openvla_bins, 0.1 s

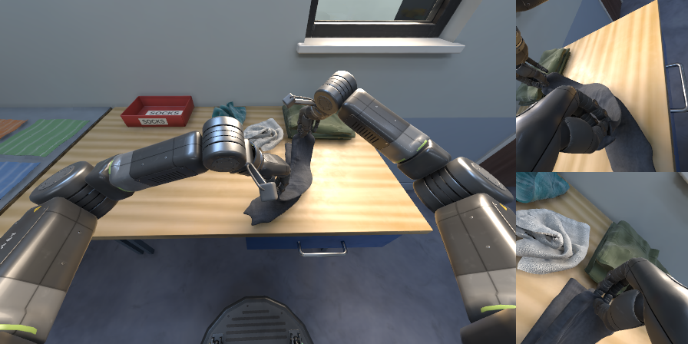R 160 -132 615, 0 66 75, -3 -75 66, 0, tips 17 46 120, 22 60 125, 4 57 124, -12 54 122, -28 56 109. L 39 52 458, -1 66 75, -84 41 -37, 0, tips 17 -55 118, 23 -62 127, 3 -51 124, -12 -49 122, -28 -51 109. Base. Head -2 39. Camera 1265, 1 -66 -75

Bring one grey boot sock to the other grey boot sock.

127 132 133 128 128 128 0 128 128 128 128 128 128 128 128 128 128 128 128 128 128 128 126 132 132 128 128 128 0 128 128 128 128 128 128 128 128 128 128 128 128 128 128 128 128 128 128 128 128
